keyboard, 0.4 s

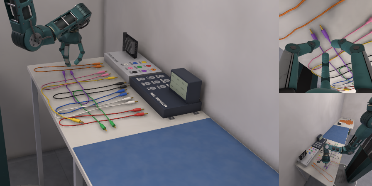R -267 613 1484, 0 100 -1, 79 0 -62, 30, tips 0 -23 153, 20 12 153, -20 11 153. Base. Camera 677, 3 45 89, 100 -6 0

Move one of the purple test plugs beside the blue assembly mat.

> a2 f22 w9
